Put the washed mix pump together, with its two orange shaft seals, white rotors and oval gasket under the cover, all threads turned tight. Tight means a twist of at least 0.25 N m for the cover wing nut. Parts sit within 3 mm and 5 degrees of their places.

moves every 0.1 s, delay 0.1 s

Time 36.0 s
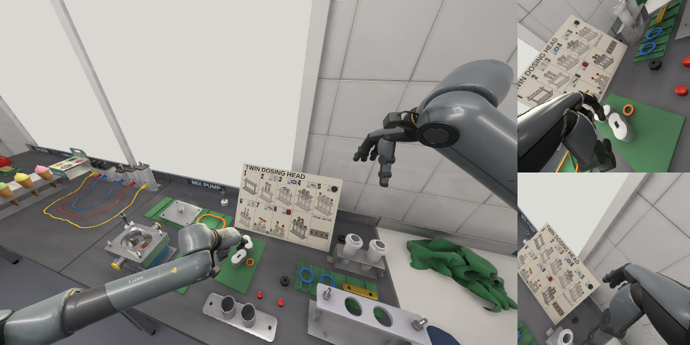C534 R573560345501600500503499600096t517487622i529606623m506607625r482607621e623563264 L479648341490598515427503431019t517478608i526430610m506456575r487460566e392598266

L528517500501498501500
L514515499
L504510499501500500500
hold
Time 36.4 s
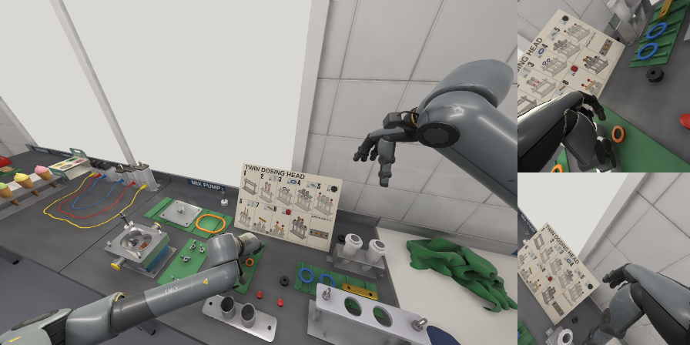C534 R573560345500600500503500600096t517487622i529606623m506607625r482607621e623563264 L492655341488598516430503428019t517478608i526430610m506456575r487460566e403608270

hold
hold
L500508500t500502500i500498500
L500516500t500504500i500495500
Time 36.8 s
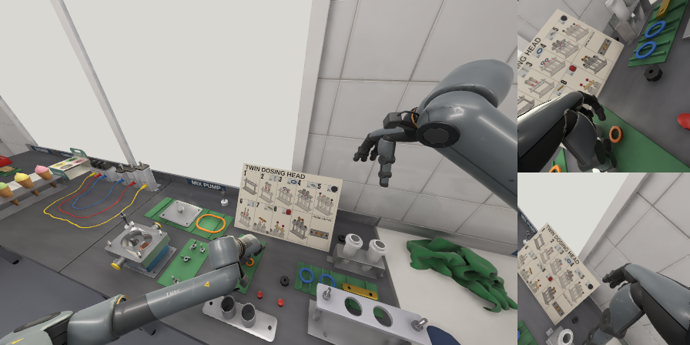C534 R573560345500600501503499600096t517487622i529606623m506607625r482607621e623563264 L492656341488598517430504428019t517478608i526430610m506456575r487460566e404609269

L500517500
L499514500
L499508500
L500503500
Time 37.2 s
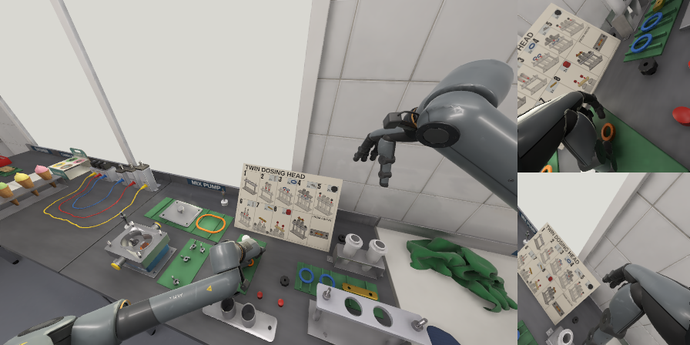C534 R573560345500600500503500600096t517487622i529606623m506607625r482607621e623563264 L492662342488598517430504428025t517482608i527425610m506456575r487460566e405611268

hold
hold
Lt500497500i500503500
Lt500495500i499506500
hold
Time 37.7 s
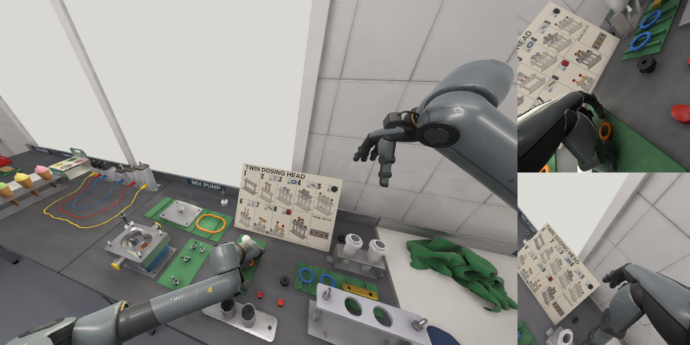C534 R573560345500600500503500600096t517487622i529606623m506607625r482607621e623563264 L492663342488598517430504428024t517481608i526426610m506456575r487460566e405611267

Li499506499
Li499506499
Lt500498500i499506500
Lt500497500i500505500
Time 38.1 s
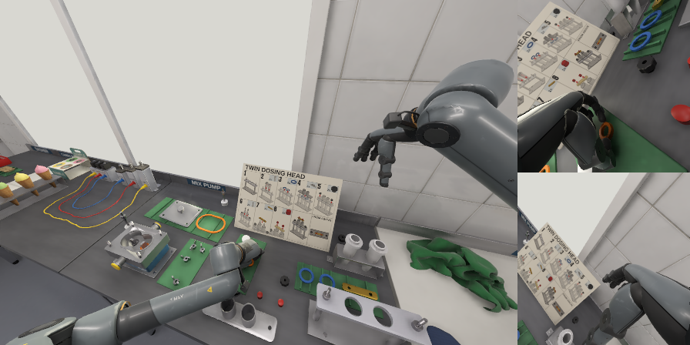C534 R573560345500600500503500600096t517487622i529606623m506607625r482607621e623563264 L492663342488598517430504428016t517477608i526434609m506456575r487460566e405611267

Li500501500
Lt500499499i500502499m500500499
Lt501497498i500503498m500500497r500500497
L499499499i500504498
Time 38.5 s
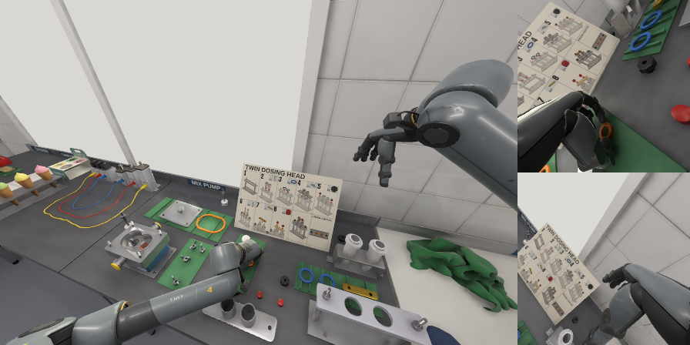C534 R573560345500600500503499600096t517487622i529606623m506607625r482607621e623563264 L492663342488598517430504428014t517476608i526436609m506456574r487460566e405611268

L498489498t501496499i500505498m500500497r500500497
L496478496t500497499m500500497r500500497
L485468492m500500497r500500497
L473464487500499500500m500500497r500500497
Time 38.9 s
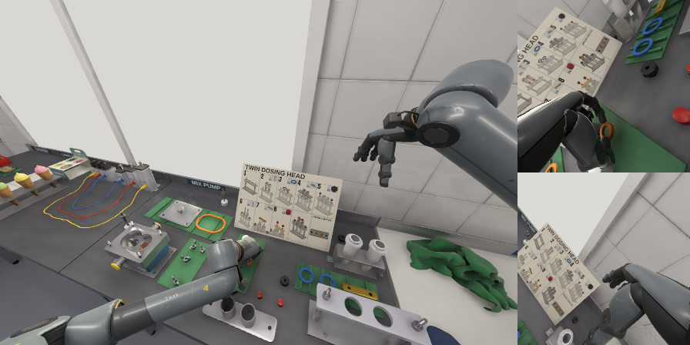C534 R573560345500600500503500600096t517487622i529606623m506607625r482607621e623563264 L489655339488598517430504428013t517475608i526436609m506456570r487460561e401608267

L462465488500498500500e465471486
L455469492m500500497r500499498
L450474497499498500500
L448478500
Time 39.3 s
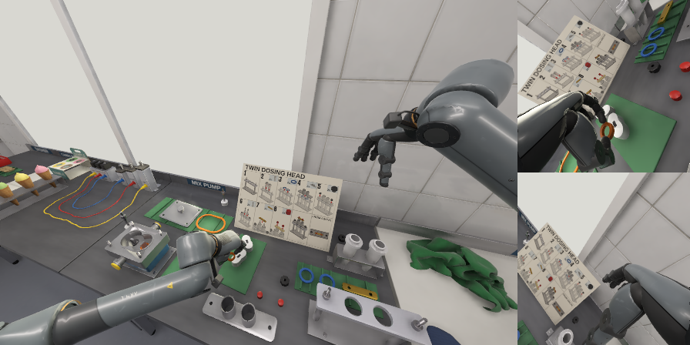C534 R573560345500600501503499600096t517487622i529606623m506607625r482607621e623563264 L474642336488598517432504427013t517475608i526436609m506456567r487459559e389598261

L448481502500498500500m500500499r500499499
L446483504500498501500
L447485506500498501500
L446486508500498500500
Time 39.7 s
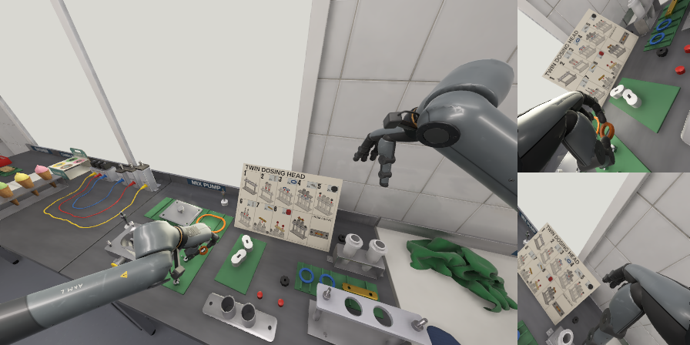C534 R573560345500600500503500600096t517487622i529606623m506607625r482607621e623563264 L451634337487598516434504425013t517475608i526436609m506456565r487458558e377578251

L446489509500498500500
L445491510
L445492510500498500500
L445493511
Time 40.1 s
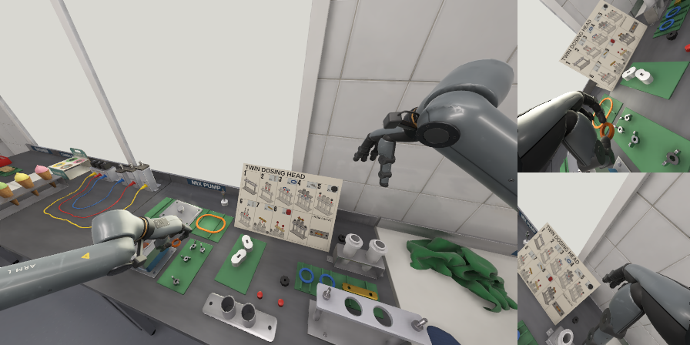C534 R573560345500600500503500600096t517487622i529606623m506607625r482607621e623563264 L427630341487598516436504424013t517475608i526436609m506456565r487458558e374554244

L445496512500498501500
L444498513499498501500
L445501513499498500500
L446504512500498500500
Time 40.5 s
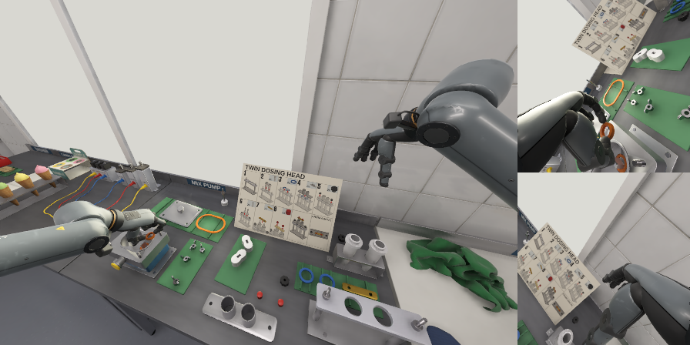C534 R573560345500600501503499600096t517487622i529606623m506607625r482607621e623563264 L400628347486598516438504422013t517475608i526436609m506456565r487458558e375542243

L451510511
L459514510500499500500
L474517506
L487517502
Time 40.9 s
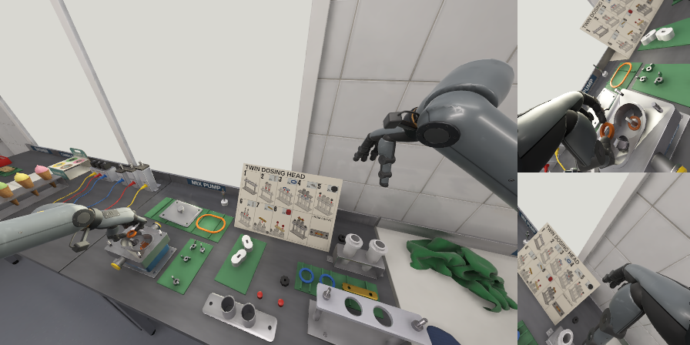C534 R573560345500600501503499600096t517487622i529606623m506607625r482607621e623563264 L384633351487598516439504421013t517475608i526436609m506456565r487458558e375548244

L496511500
hold
hold
hold
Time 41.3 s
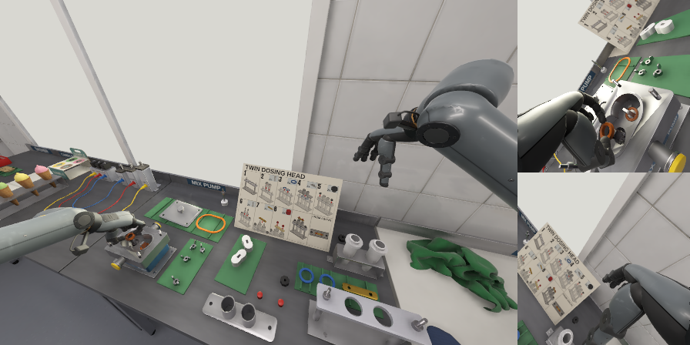C534 R573560345500600500503500600096t517487622i529606623m506607625r482607621e623563264 L382637351486598515439504421013t517475608i526436609m506456565r487458558e374553245

L500501500498500502500
L499503501496500503500
L500504501496500503500
L500505500497500502500
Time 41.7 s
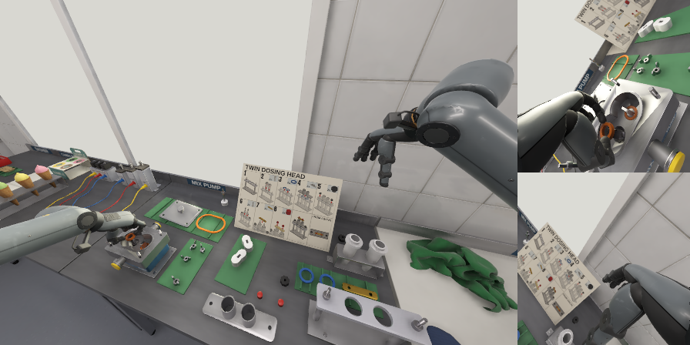C534 R573560345500600500503499600096t517487622i529606623m506607625r482607621e623563264 L382638351484598512439500421013t517475608i526436609m506456565r487458558e374554246

L501506500
L500507500
L500505499
hold
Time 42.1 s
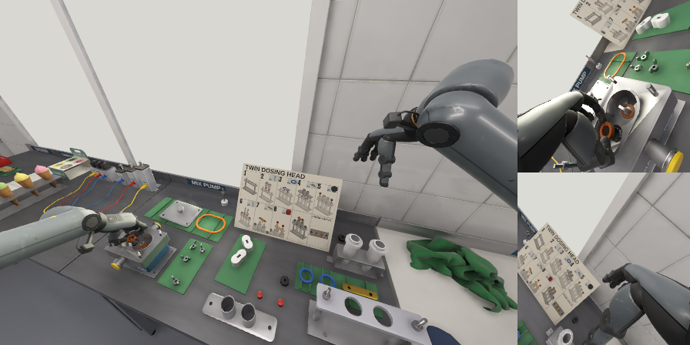C534 R573560345500600501503499600096t517487622i529606623m506607625r482607621e623563264 L382640351482598510439497421013t517475608i526436609m506456565r487458558e374557247

L500502500
L500502500
Lt500498499i499504499
Lt500499500i500501500
Lt500501500i500499500
Lt500502500i500498500
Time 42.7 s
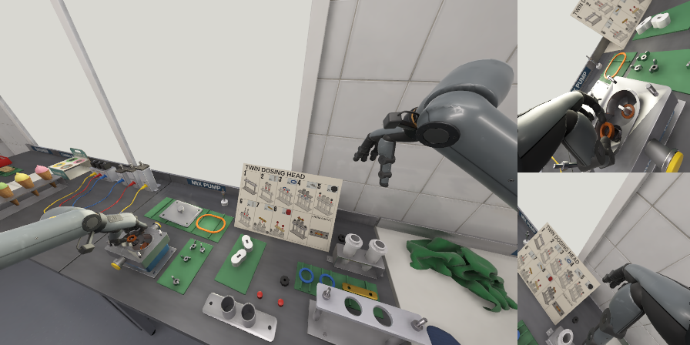C534 R573560345500600501503499600096t517487622i529606623m506607625r482607621e623563264 L382640351483598511439498421013t517475609i526436609m506456565r487458558e374557247

Lt500502500i500497500
Lt500503500i500496501
Lt500503500i500495501
Lt500502500i500495501
